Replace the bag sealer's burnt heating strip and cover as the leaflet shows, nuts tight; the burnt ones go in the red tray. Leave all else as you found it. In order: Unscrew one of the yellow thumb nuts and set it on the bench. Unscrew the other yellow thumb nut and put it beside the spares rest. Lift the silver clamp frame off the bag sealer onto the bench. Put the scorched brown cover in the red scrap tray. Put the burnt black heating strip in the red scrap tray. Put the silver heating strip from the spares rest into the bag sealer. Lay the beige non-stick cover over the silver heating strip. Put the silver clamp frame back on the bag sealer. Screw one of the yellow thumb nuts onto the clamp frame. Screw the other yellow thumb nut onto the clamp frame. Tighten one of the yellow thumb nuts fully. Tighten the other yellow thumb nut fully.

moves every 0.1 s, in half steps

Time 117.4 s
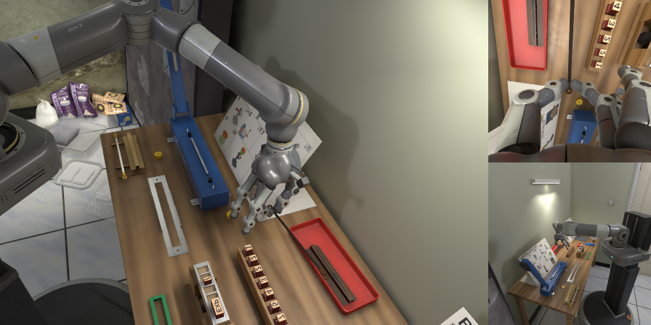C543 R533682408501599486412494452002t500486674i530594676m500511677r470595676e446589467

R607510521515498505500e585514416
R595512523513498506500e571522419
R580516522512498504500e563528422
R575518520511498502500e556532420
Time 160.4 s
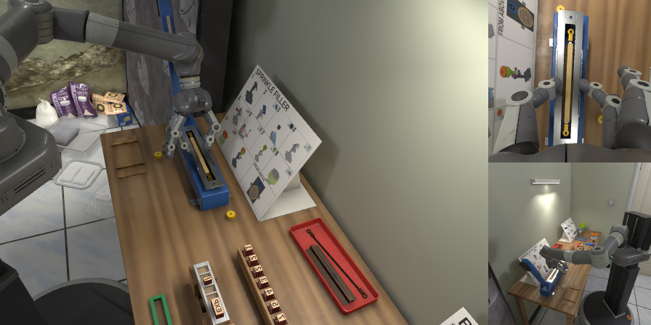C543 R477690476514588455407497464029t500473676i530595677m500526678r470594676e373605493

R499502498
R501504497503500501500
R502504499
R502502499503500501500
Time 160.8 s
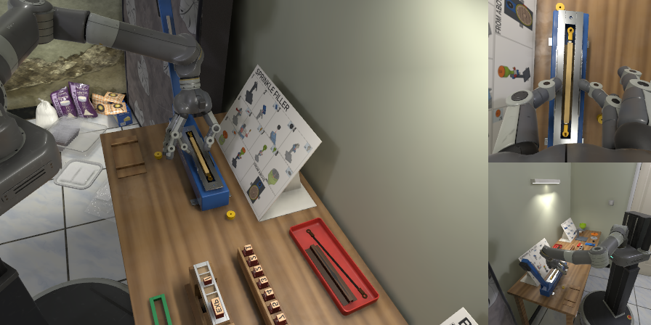C543 R477691476514589456407497464029t500473676i530595677m500526678r470594676e373605493

R499502498
R499504498500502500500
R499506498500502500500
R502506499503500501500
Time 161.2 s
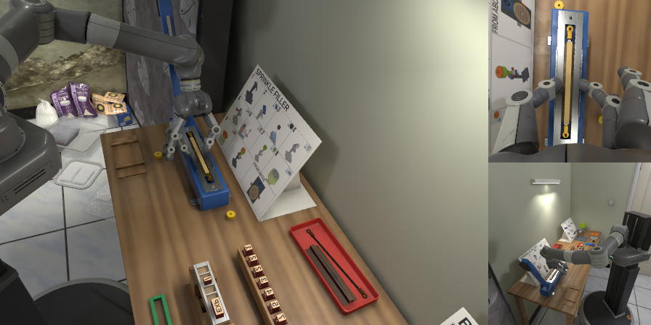C543 R477692476513589457406497465029t500473676i530595677m500526678r470594676e373606493

hold
R500500500
hold
hold
R498482501495500498500
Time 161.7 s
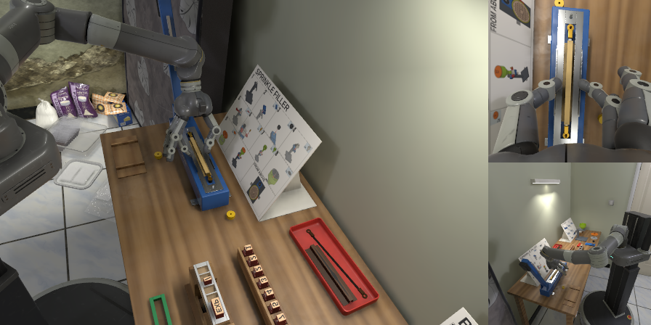C543 R477693476513590457406497465029t500473676i530595677m500526678r470594676e374605493

R499470503490500497500
R499480503492500496500
R500498500
R501506497
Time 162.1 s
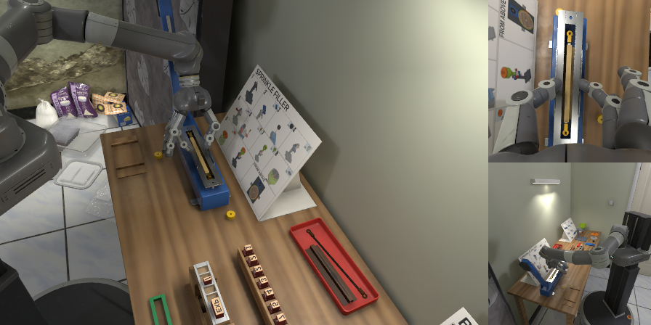C543 R477689476515587453406497465029t500473676i530595677m500526678r470594676e372606493

hold
R501500502498500501500
R500500506
R497502503
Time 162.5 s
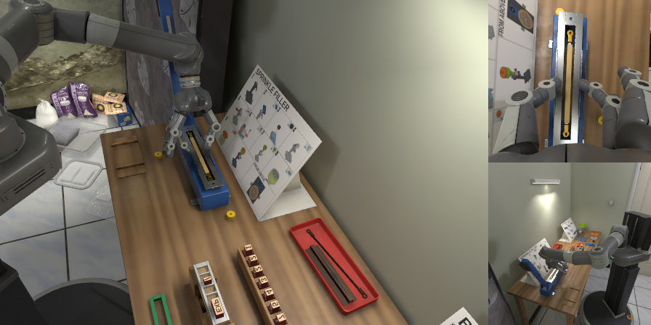C543 R477690477514587452406496465029t500473676i530595677m500526678r470594676e373606493

R495500498
R499500496502500499500
R504502499503498501500
R506504500503498501500
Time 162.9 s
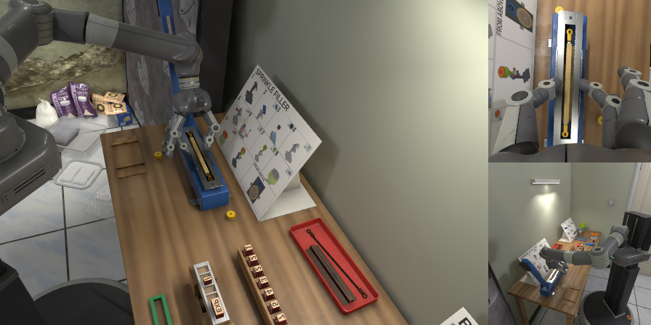C543 R477691476514587453407496464029t500473676i530595677m500526678r470594676e373606493

R504504501503498501500
R497504497503502501500
R494504496502506499500
R497506497500502500500
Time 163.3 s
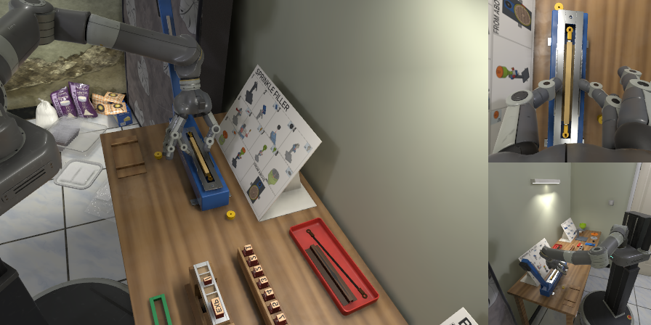C543 R477692476513588455406497465029t500473676i530595677m500526678r470594676e373606493

R502506499501498502500
R502504499
hold
hold
R500500500
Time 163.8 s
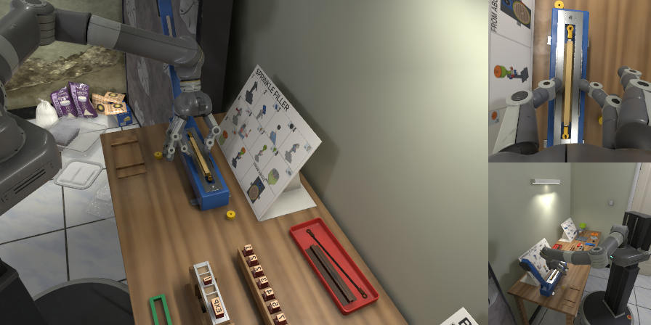C543 R477693476513589455407496465029t500473676i530595677m500526678r470594676e374606493

Rt500520491i500508496m500467484r500508496
Rt500504497i500520488m500489495r500520489
Rt500492500i500521488m500506499r500521488
Rt500491501i500516489m500509500r500516490
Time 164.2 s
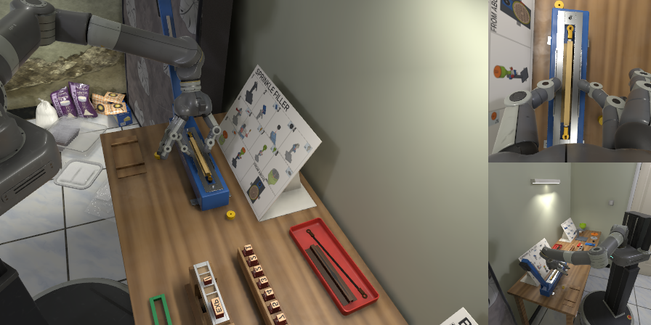C543 R477693476513588455407496465032t500471675i530613666m500526677r470613666e374606493

R500498500t500490501i500514489m500511501r500515489
Rt500494501m500507501
Rt500498500m500502500
Rm500499500
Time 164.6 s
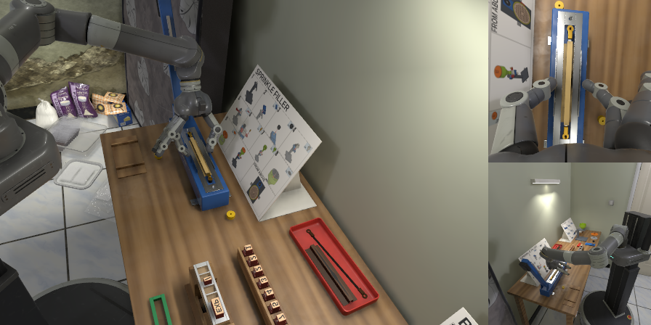C543 R477693476513588455407496465047t500464676i530624658m500534678r470624657e374606493

R500498500
R500494500
R500482500
R502470495502498499500
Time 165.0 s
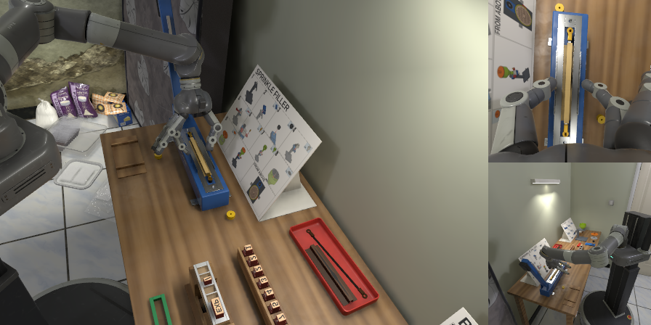C543 R477690476513589455407496464046t500464676i530624657m500533678r470624657e373605493

R513462476505492502500
R525462453511486507500
R540478428517480511500
R551498411522474513500e573434497
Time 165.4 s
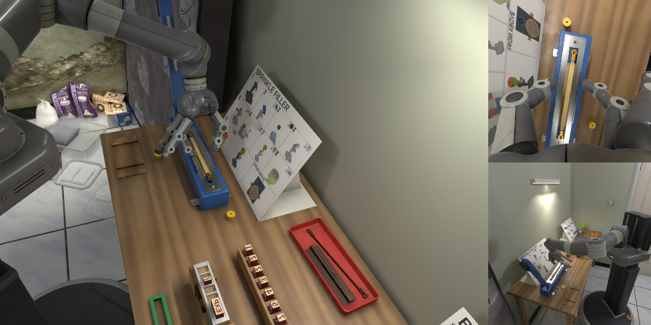C543 R484684464513593466412495452046t500464676i530624657m500533678r470625657e378594493

R555508404524472515500e598434490
R555508404524472515500
R551508407522472513500
R550510410522474513500
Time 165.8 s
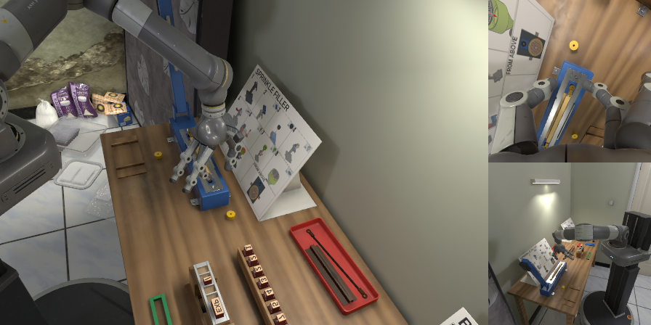C543 R495687444507599486425496434046t500464676i530624657m500533678r470625657e403579488

R550520414522474513500
R547532419521476511500
R533548443513484508500
R516560473507492502500
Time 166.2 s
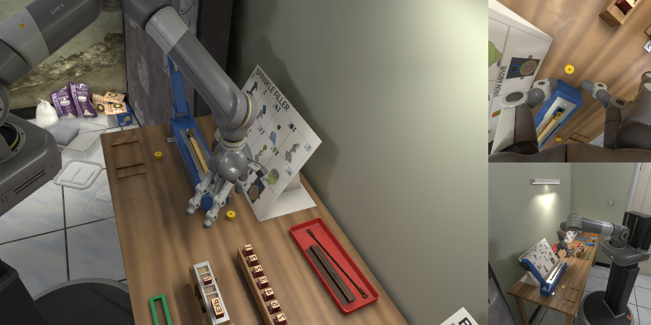C543 R503695429500600500436500423046t500464676i530624657m500533678r470625657e430573474

R504556492502496499500
R500540500
R500520500
R498508501
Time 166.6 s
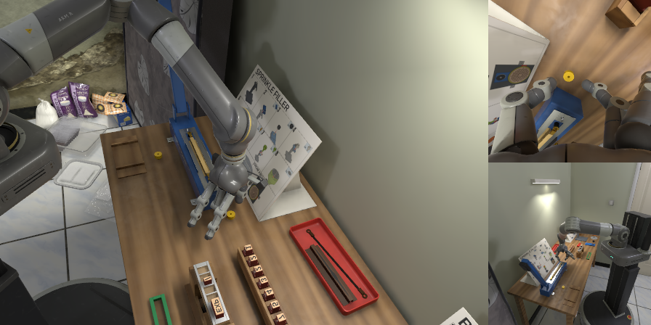C543 R504703428501600500437501422046t500464676i530624657m500533678r470625657e435579473

hold
hold
hold
R500518500501500502500t500501500
R502536499t500508498i500498502m500488497r500498502
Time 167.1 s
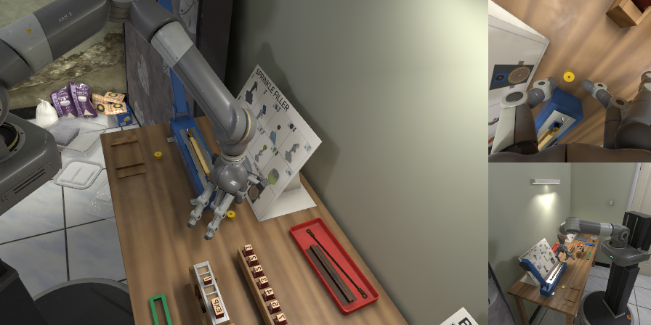C543 R503705428500600500437500422046t500464676i530624657m500533678r470625657e435580473

R502540499t500503500i500501500m500497500r500500499e508536504
R500534500t500508498i500499501m500489497r500498502e504532505
R500520500500502500500t500518495i500495504m500475492r500496504e504516501
R500508500t500504499i500499500m500495499r500501500
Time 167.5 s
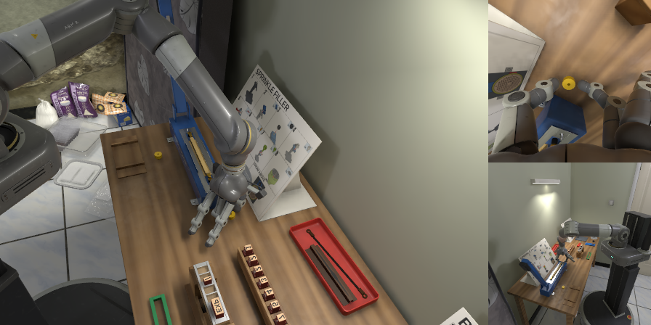C543 R504712428500600500437500423025t500472674i530621660m500521675r470623658e437586473

Rt500497502i500505496m500508503r500501499
Rt500493502i500505496m500513504r500503497
Rt500494502i500505496m500511503
Rt500497501i500504496m500504501r500503497
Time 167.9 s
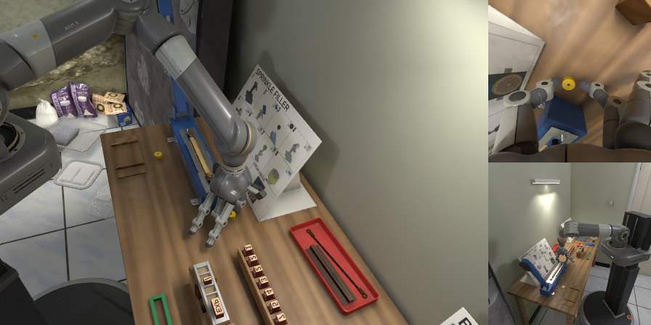C543 R504712429500600500436500423036t500469675i530622660m500529678r470622660e437586473

Rt500504500i500503497m500496500r500503497
Rt500512500m500488500
Rt500512500m500488500
Rt500502500m500498500r500503497
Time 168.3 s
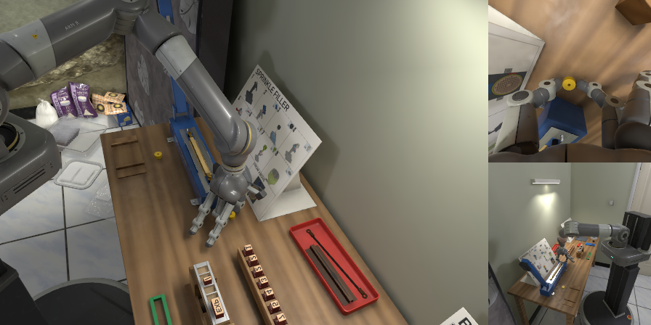C543 R504712429500600500436500423022t500476676i530622660m500522678r470621660e437586474

Rt500504499i500502498m500493498r500502498
Rt500508497i500498501m500486494r500499501
Rt500514495i500494504m500478491r500495504
Ri500493506m500481492r500493506
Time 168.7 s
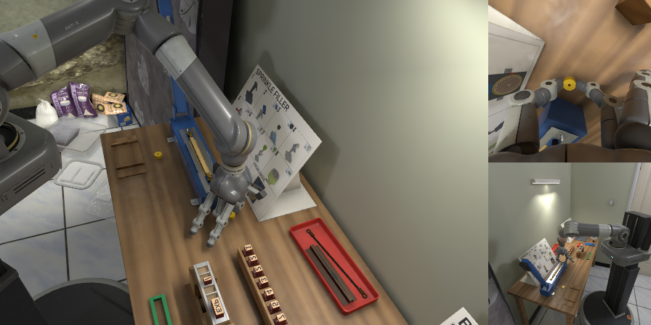C543 R504712429500600500436500423019t500477676i530616664m500520677r470619662e437586473

Rt500514495i500494504m500481493r500492506
Rt500513495i500497502r500493505
R500498500i500497502r500495504
R500492500i500494504
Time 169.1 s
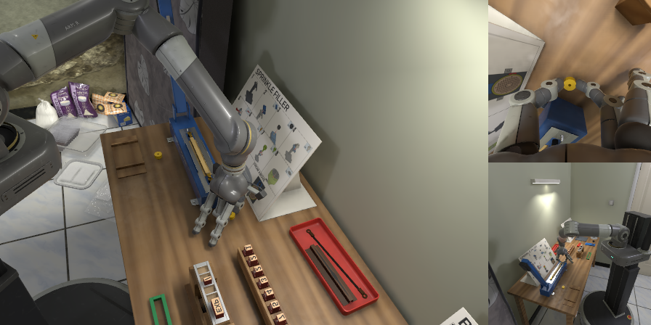C543 R504712429500600500436500423018t500478675i530610669m500520678r470608670e437586473

R500484500
R500472500
R500462500m500480492r500499500
R500460500
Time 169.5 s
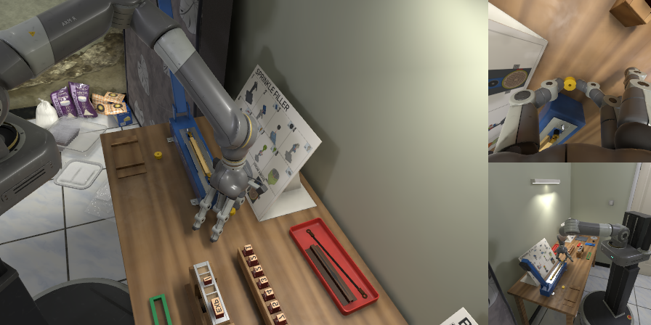C543 R504706429500600500436500423018t500478675i530605672m500520678r470608670e435582473

R499462498r500498501
R499476498r500494503
hold
hold
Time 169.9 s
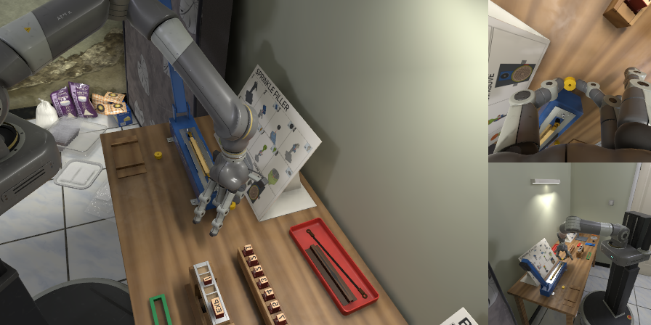C543 R504701428500600500436500423018t500478675i530605672m500520678r470603673e434578473

Rr500495503
R500498500r500495503
R500486500
R499470503500498500500
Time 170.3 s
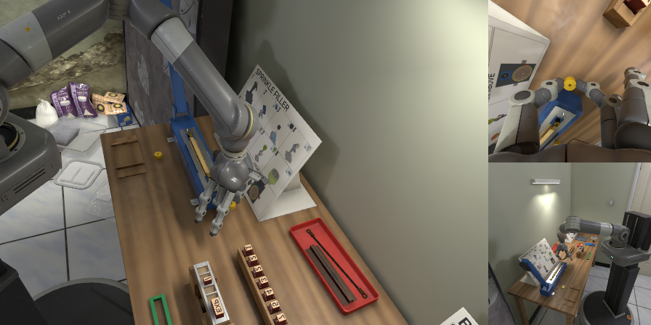C543 R504700428500600500436500423018t500478675i530605672m500520678r470598676e434577473

R494450506500496500500
R486438514500490500500
R464446536500476500500
R448462555498464501500
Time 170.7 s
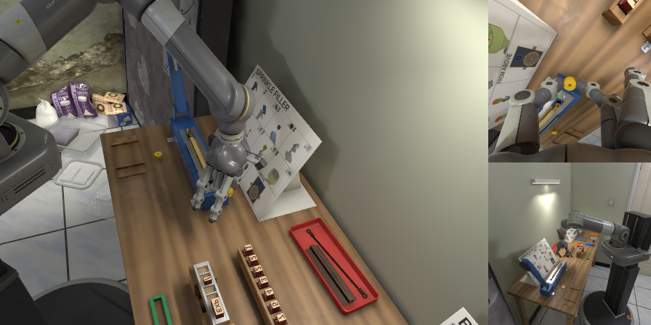C543 R500688432500600501444501417018t500478675i530605672m500520678r470597676e427567474

R446488558498464501500e439474520
R457512545501472502500e459494517
R477526523501484502500
R492526507
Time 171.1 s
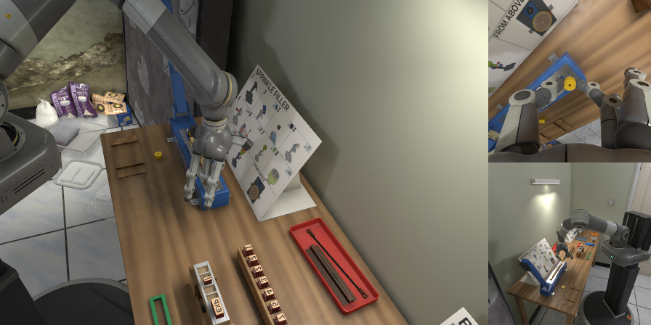C543 R491689442500600500463500407018t500478675i530605672m500520678r470597676e417564478

R498516501
hold
R500500500
hold
hold
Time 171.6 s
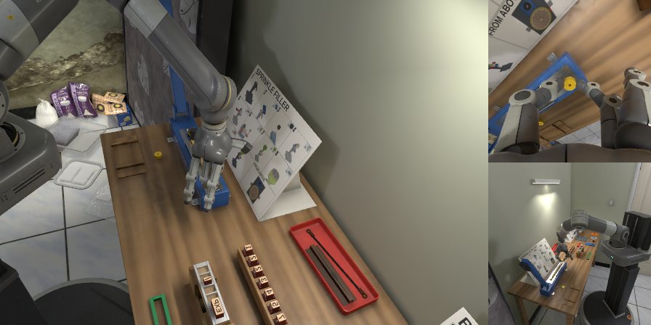C543 R491691442500600500463500407018t500478675i530605672m500520678r470597676e418565478

R501506502500498500500
R501512502
R500512500
R500508500
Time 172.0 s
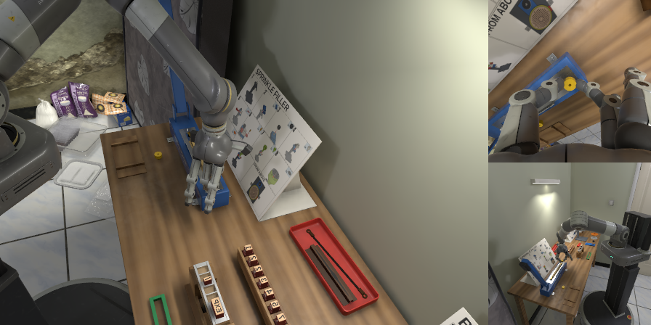C543 R491693443500600500464500407018t500478675i530605672m500520678r470597676e419567478

hold
R499502503
R498502501
R497500499
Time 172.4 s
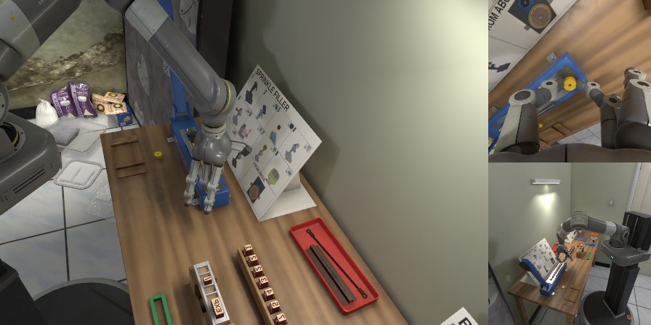C543 R490694443500600500464500407018t500478675i530605672m500520678r470597676e419567478

R501500497
R503500497
R504500499
hold
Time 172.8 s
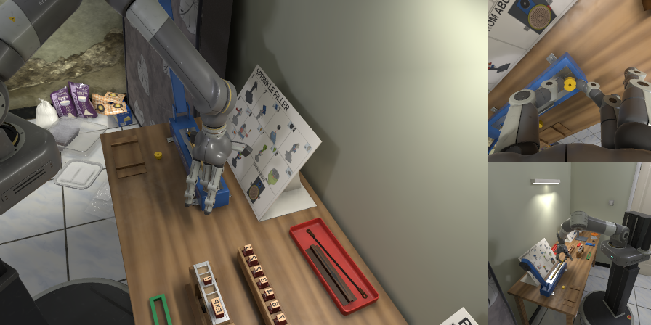C543 R491694443500600500464500407018t500478675i530605672m500520678r470597676e419567478

R503500501499500498500
R503500503
R501502502
R500504500
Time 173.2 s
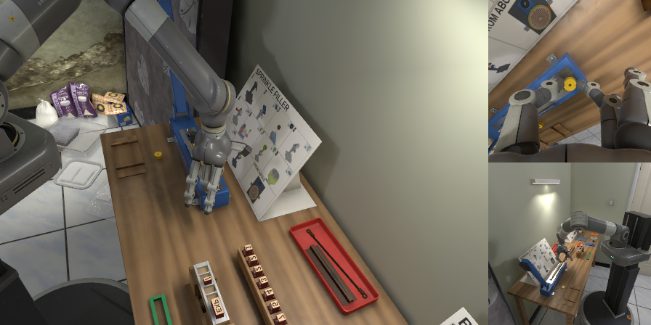C543 R491694443500600500464500407018t500479675i530605672m500520678r470597676e419567478

R500504500500506500500
R502504499500516500500
R502504499500536500500
R502504499500560500500
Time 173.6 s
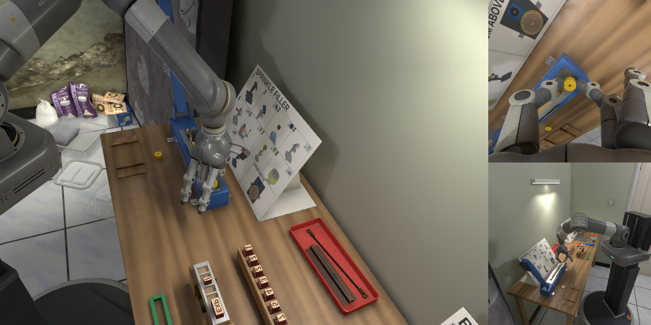C543 R490694443500600500446500416018t500478675i530605672m500520677r470597676e418569479

R502504499500580500500
R502504499502594499500
R504504499502596499500
R504502499500588500500e483544519
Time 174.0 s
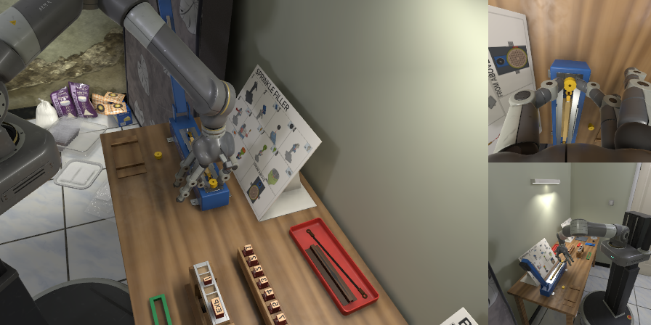C543 R491694443500600500405500469018t500479675i530605672m500520678r470597676e415576483

R504498499500558500500
R502496499500528500500
R502492499
R502490499499502498500
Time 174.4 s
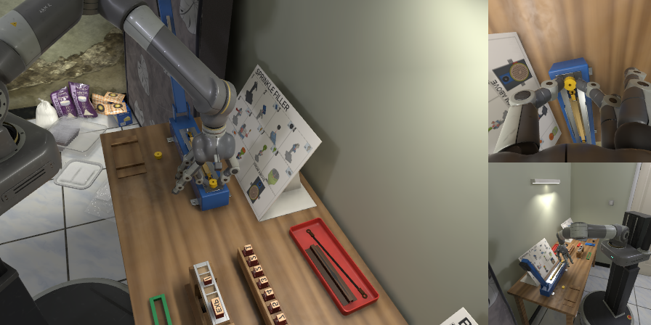C543 R491694443500600500401500489018t500479675i530605672m500520678r470597676e413580485

R502490499
hold
hold
R499496498t500509497m500484494r500500499
R497500499500496500500t500503499m500494498r500500499
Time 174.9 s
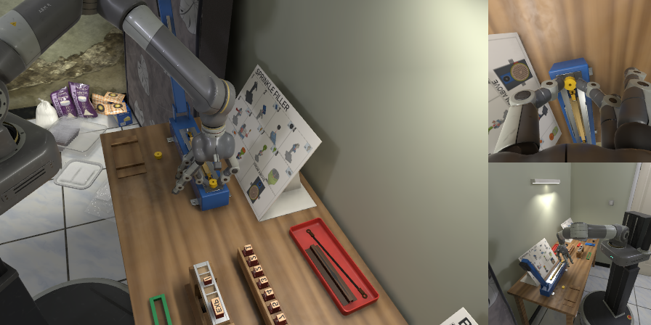C543 R491694443500600500401500489019t500479675i530605672m500521678r470596676e413580485

R497500499500472500500t500499500m500501500r500501500
R496500499500450500500t500498500m500502500r500501500
R493500509500464500500t500497500m500503500
R487498517500488500500t500496500m500504500
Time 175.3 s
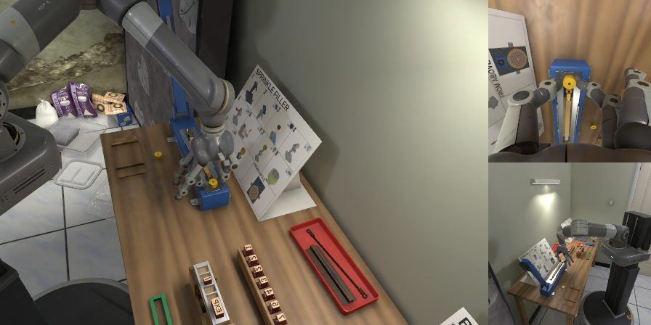C543 R490694444500600500407500464024t500475676i530605672m500523678r470597676e413577484

R473500508
R464500490i500504498r500505498
R478500480i500507496r500509495
R494502472m500501500
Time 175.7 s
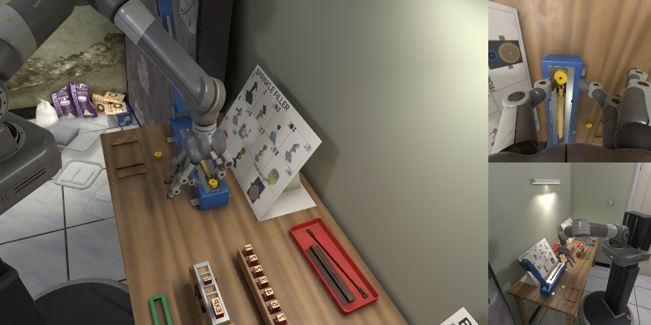C543 R485693444501600501407501464038t500464677i530610669m500526678r470603673e409575485

R503502467t500509498
R505502460t500512497i500502498
R501502461t500515496
R503502473t500517496i500504497
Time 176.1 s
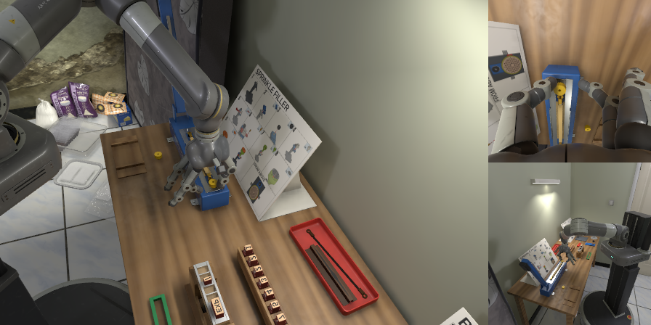C543 R487693437501600500407501464037t500466676i530607671m500526678r470606671e414575483

R538502505t500517496
R572500529t500514496
R551500530t500503500i500505496r500504497
R510502522t500495502i500505496r500511492
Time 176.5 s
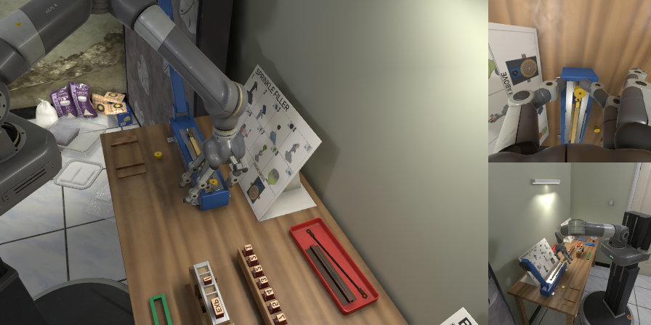C543 R497694440500600499407499464027t500480673i530609670m500530679r470607670e420578481

R490500525t500492502m500497499
R486500533502500499500t500493502i500506496m500496499
R490502538m500493498
R487502534m500487498
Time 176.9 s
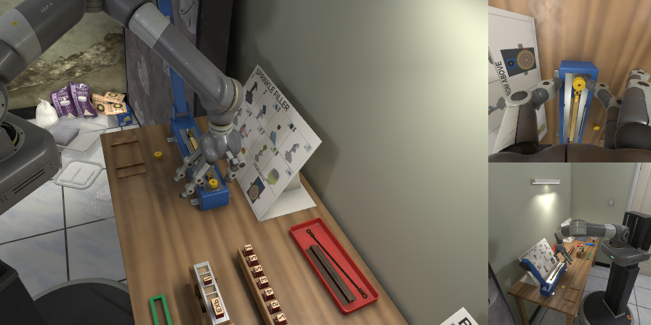C543 R494694445500600499407499464043t500473676i530612667m500539680r470616663e417578483

R458502507i500505496m500482497e464494511
R432500478i500505496m500482496e457482509
R451498469i500505496m500493498r500502499e478486504
R488500472i500509492m500502501r500504497
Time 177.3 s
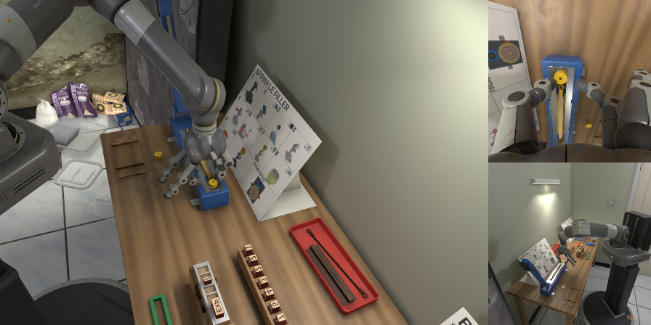C543 R485693443501600501407501463034t500463678i530615665m500521676r470618662e410575485

R503502467t500508498i500508493m500505502
R503502463t500511497i500505496
R499502467t500514497i500503497m500503500
R504502477t500516497i500504497
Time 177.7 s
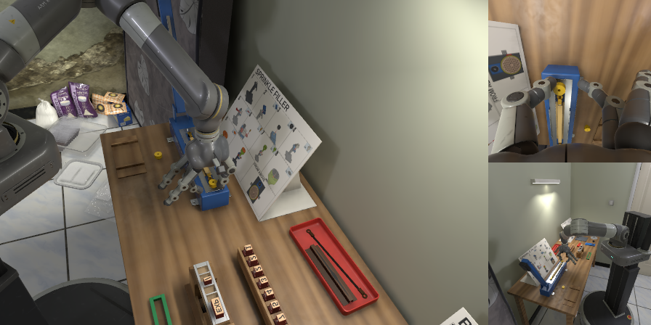C543 R487694437501600500407501464038t500465677i530619662m500526678r470620660e414575483

R540502505t500517497m500501500
R572500527t500514496
R551500530t500503499i500501499r500501499
R510500522t500495501i500502498r500503498
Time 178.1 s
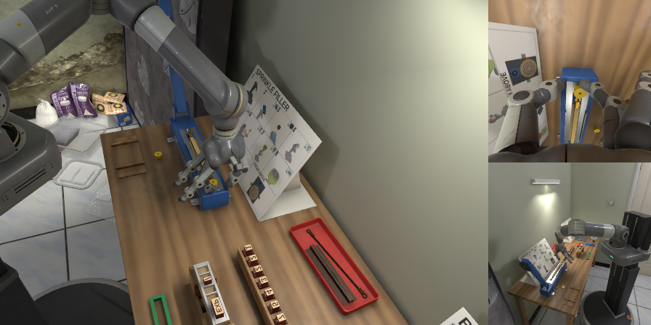C543 R497694440500600499407499464028t500478674i530622660m500530679r470621660e420578481

R490498525t500493502
R486500533m500496499
R490502538m500492498
R486500533m500487497
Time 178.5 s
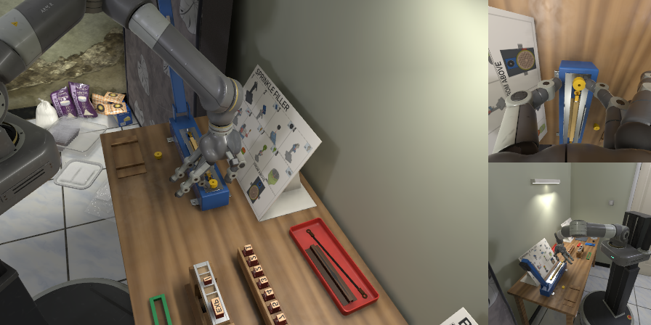C543 R494694445500600499407500464042t500473676i530623658m500538680r470624658e417578483

R458500507t500499500m500483496
R433500480m500482496
R451500469m500493499
R487500471m500502501
